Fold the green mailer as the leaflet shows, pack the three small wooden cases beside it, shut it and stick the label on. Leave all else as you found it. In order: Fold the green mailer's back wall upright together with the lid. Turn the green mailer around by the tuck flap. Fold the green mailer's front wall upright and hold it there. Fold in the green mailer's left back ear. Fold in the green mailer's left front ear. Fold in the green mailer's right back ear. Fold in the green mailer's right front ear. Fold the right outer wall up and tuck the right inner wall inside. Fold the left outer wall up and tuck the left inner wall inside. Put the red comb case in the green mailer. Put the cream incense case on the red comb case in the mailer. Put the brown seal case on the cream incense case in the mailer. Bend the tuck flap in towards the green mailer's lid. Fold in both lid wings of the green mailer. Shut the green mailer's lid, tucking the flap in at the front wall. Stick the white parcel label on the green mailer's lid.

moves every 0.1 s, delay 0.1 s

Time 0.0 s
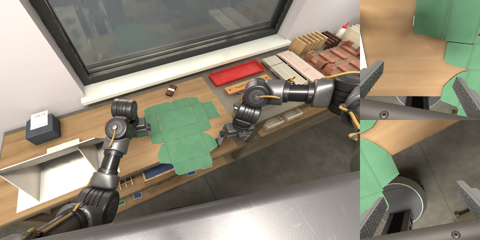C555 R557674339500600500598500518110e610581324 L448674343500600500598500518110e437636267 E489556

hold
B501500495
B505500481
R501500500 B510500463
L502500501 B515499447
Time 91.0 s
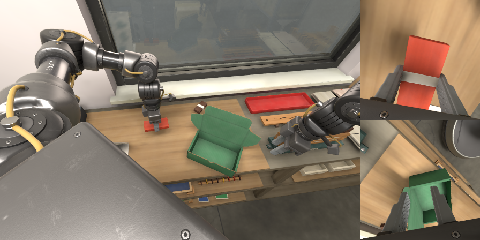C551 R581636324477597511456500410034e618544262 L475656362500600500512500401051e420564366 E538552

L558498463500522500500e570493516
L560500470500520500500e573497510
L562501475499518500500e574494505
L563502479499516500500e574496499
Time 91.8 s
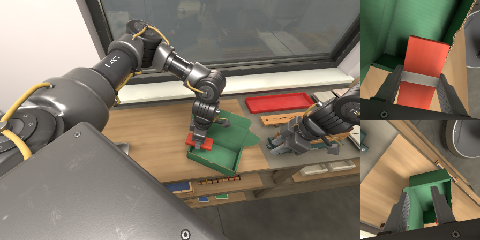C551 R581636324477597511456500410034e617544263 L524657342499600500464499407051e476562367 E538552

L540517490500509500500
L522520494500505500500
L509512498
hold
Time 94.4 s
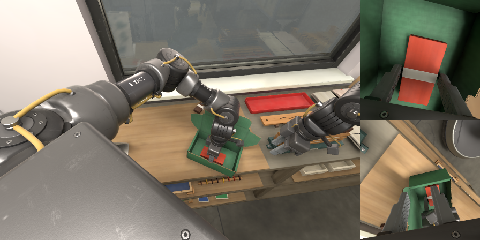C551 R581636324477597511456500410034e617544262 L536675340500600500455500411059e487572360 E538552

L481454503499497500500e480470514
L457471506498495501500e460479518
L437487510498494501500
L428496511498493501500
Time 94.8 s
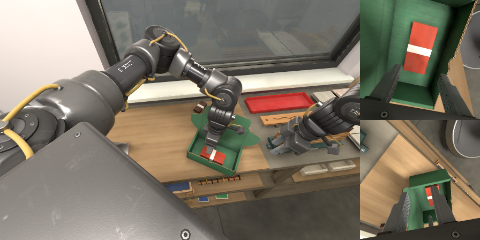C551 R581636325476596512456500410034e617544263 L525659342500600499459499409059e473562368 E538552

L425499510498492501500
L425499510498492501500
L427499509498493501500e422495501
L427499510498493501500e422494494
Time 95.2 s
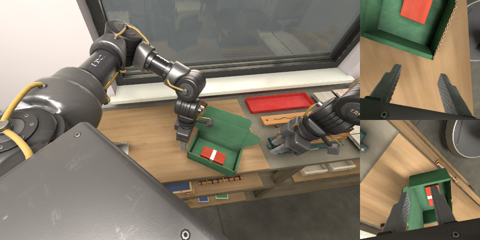C551 R581636324477597511456500410034e618544262 L496658346499600497469497405059e443562370 E538552

L428499510498492501500e421492488
L426500510498492501500
L427500510498492501500
L427499510498493501500
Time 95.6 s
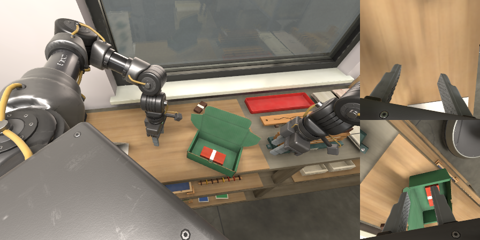C551 R581636324477597511456500410034e618544262 L467658350499600494479494402059e412559363 E538552

L428499510498493501500
L427499510498492501500
L427499510498492501500
L427499510499492502500
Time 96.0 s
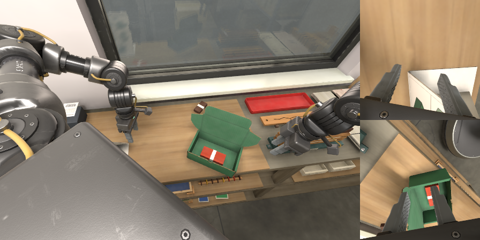C551 R581636324477597512456500410034e618544263 L438658354499600491490491401059e385557347 E538552

L428499510499493502500
L428499510498493502500
L428499510498492501500e474499464
L427499511498492502500e479500470
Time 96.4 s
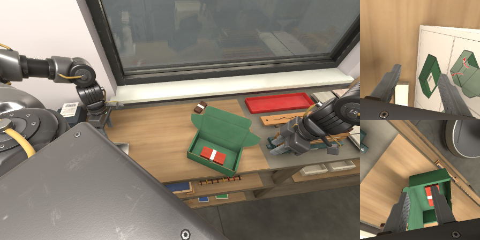C551 R581636324477597512456500410034e618544263 L410657358498599488500488401059e372555332 E538552

L430504510499493501500e485501478
L434510508499493502500
L449523506499495502500
L473536504
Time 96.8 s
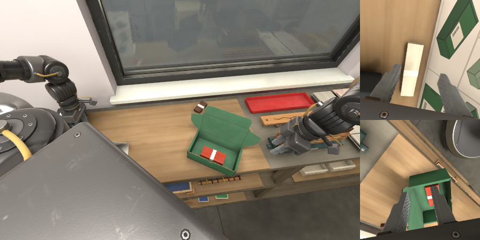C551 R581636324477597512456500410034e618544263 L385659362499599486509486401059e368554326 E538552

L492536502500499501500
L500520500
hold
L501499499
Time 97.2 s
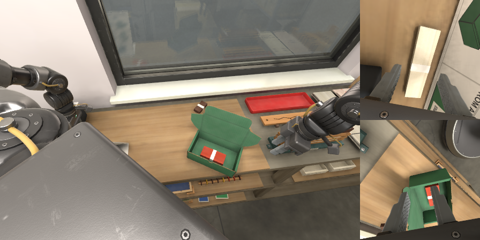C551 R581636324477597511456500410034e617544262 L378670362498599485512485402059e371556331 E538552

hold
hold
hold
L501501501
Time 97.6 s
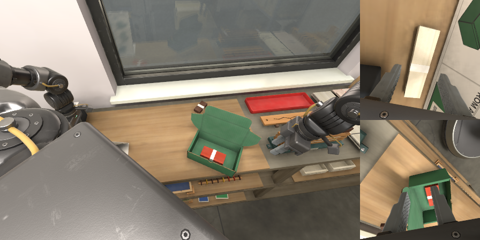C551 R581636324477597512456500410034e618544263 L378670363498599486512486402059e372556332 E538552

L502500501
L501500500
hold
hold
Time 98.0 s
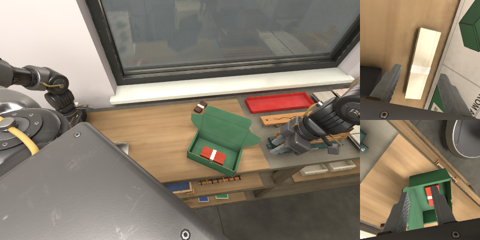C551 R581636324477597511456500410034e618544263 L378670363498599486512486402059e372556332 E538552

hold
L500507499501500500494
L500514497
L500519496502500500500e507502510
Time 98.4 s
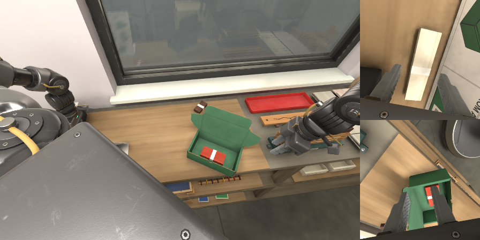C551 R581636324477597512456500410034e618544263 L378673363498599486512487402058e373556333 E538552

L500519497e507503511
L499519497502501500500e508504510
L499517497
L500510498
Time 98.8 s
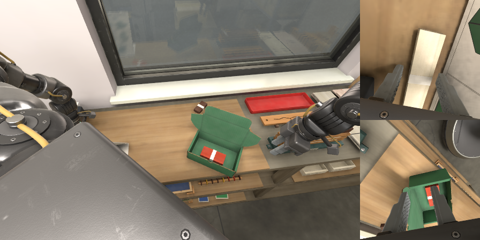C551 R581636324477597511456500410034e618544262 L378681361498599488511489401053e376558337 E538552

L500504499501500500500
hold
hold
hold
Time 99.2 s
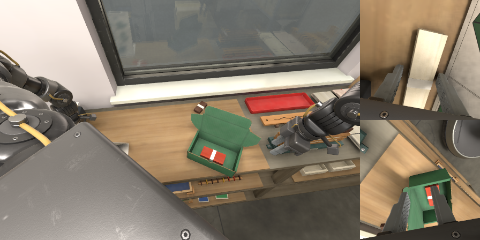C551 R581636324477597511456500410034e618544263 L378682361498599489511489401053e376559337 E538552

hold
hold
hold
L499499499
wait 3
L500500500500500500460
L500500500500500500460
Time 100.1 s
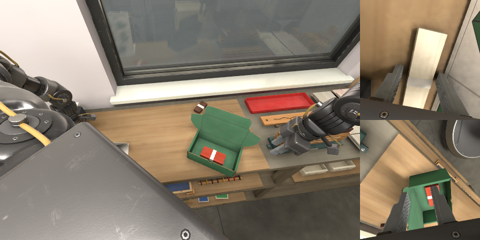C551 R581636324477597511456500410034e618544263 L378682361498599489511489401053e376558337 E538552

L500500500500500500460
L500500500500500500460
L500500500500500500490
L500500499500500500490
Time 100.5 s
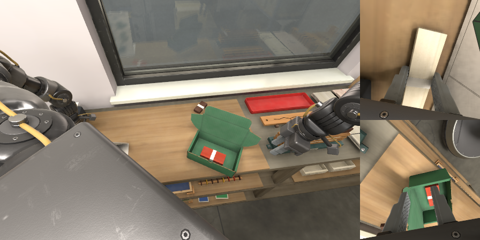C551 R581636324477597511456500410034e618544263 L378682361498599489511489401036e376559337 E538552

L500500499500500500490
hold
L501489500
L500469500
L502453500
L505447498
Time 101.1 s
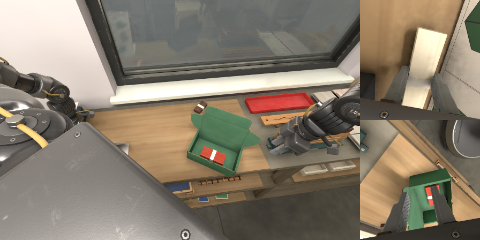C551 R581636324477597511456500410034e618544262 L378672361498599489511490401036e371555330 E538552

L518454497501501500500
L537464497501503500500
L554478496501504501500
L565489496500505500500
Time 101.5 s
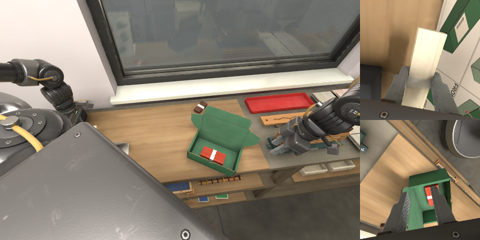C551 R581636324477597512456500410034e618544263 L390657360497600491508492401036e367552325 E538552

L569496495500505500500
L569498494501506500500
L567498493501505500500
L568498493501505499500
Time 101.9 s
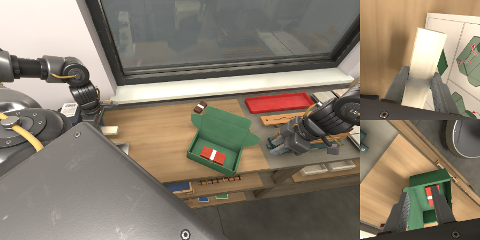C551 R581636324477597511456500410034e618544262 L414656358496600493501493400036e373554333 E538552

L568499493501505499500
L569498494501505499500
L567498494501505500500e553509542
L567498494501505500500e560506541
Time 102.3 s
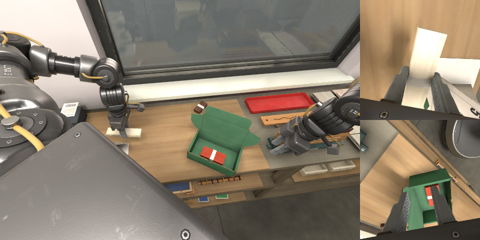C551 R581636324477597511456500410034e618544263 L441656355496600494495494400036e388559349 E538552

L567498494501506500500
L568498493500506500500
L567498493500506499500e572499527
L567499493501506499500e574492523
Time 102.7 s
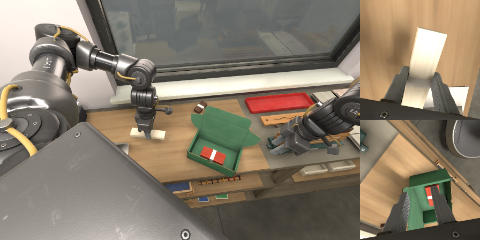C551 R581636324477597511456500410034e618544263 L471655352495600495486495401036e420561366 E538552

L565499492501506499500
L564501489501507500500e573496510
L563501488501508500500e573494504
L561503488502509499500e571496498
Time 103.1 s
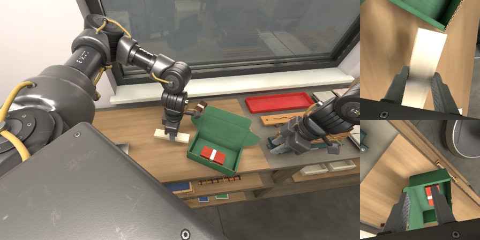C551 R581636324477597512456500410034e618544262 L493655349495600497478496403036e443559371 E538552

L561504487501509499500
L560504487501510499500
L561504486501510499500
L561504486501510499500
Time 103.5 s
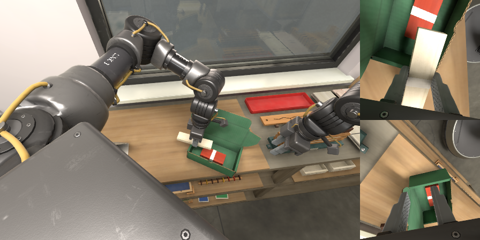C551 R581636324477597511456500410034e618544263 L520657343496600500464498407035e475560367 E538552

L554509488501508499500
L538518491501506499500
L521520495e523511488
L507512499501502499500e511506494
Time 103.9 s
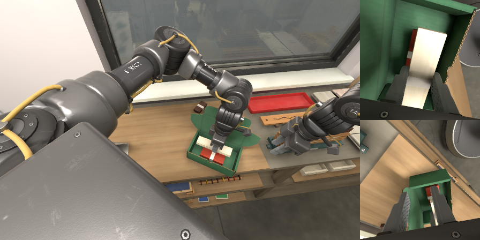C551 R581636324477597512456500410034e617544263 L536662339496600501456499410035e489563361 E538552

hold
hold
hold
hold
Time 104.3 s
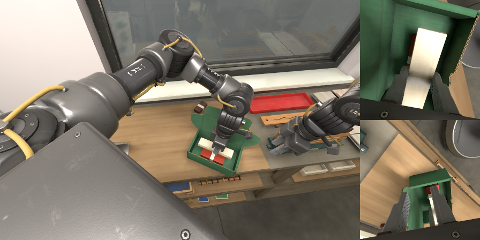C551 R581636324477597511456500410034e618544263 L538663339497600502455500411035e492565360 E538552

hold
L500513500
L500525500500499500500
L499533500
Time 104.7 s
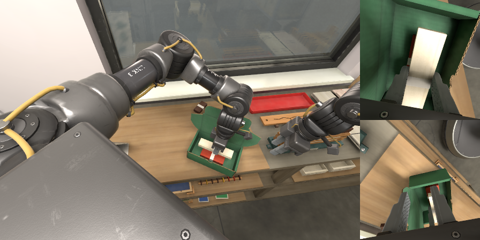C551 R581636324477597512456500410034e618544263 L538666339497600501455500411035e492565360 E538552

L500530500
L500522500
L500514500
hold
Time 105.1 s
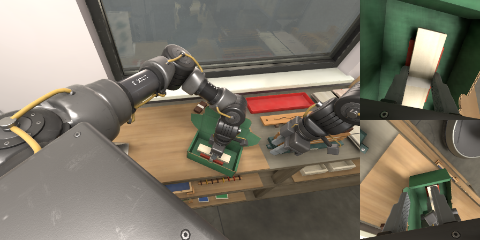C551 R581636324477597511456500410034e617544263 L538677339497600501456500410035e493574357 E538552

L499503499
hold
hold
L499503499500500500529
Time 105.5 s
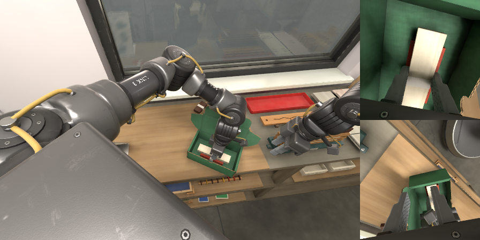C551 R581636324477597512456500410034e618544263 L538677339497600502456500410035e493575357 E538552

hold
hold
hold
hold
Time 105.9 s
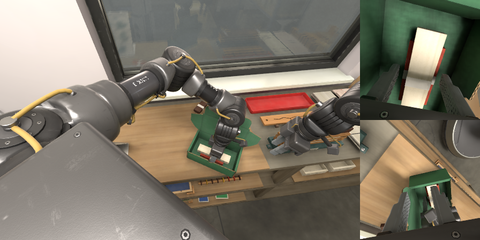C551 R581636324477597511456500410034e618544263 L537678339497600502456500410064e493575357 E538552

hold
L500488500
L500469500e500476506
L495454502500499500500
L486451505501496500500
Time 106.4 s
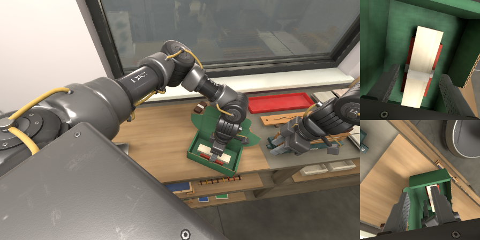C551 R581636324477597511456500410034e617544262 L537668339497600502456500410064e491567359 E538552

L469462511501491499500
L451478519502486498500
L437491525502482497500
L433496526503481496500e426495518
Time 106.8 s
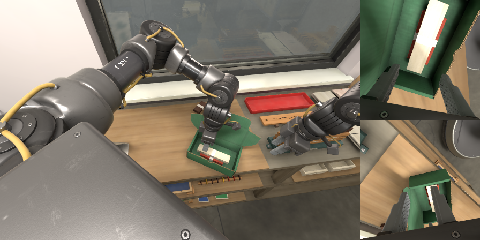C551 R581636324476596512456500410034e617544263 L523658345499600504469503405064e479561366 E538552

L434496526503480496500e426493512
L436495527502479496500e422492506
L449496536502476495500
L471498549503472494500
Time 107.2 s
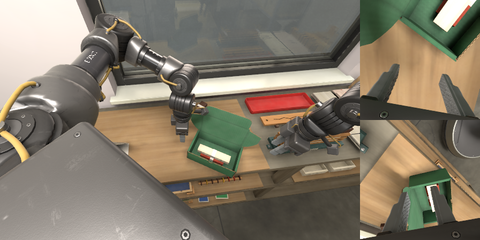C551 R581636324477597512456500410034e618544263 L496656358504600508502508400064e443558371 E538552

L497501559503469493500
L521502562502471493500
L537503559502474493500
L544502557502475493500e533506502
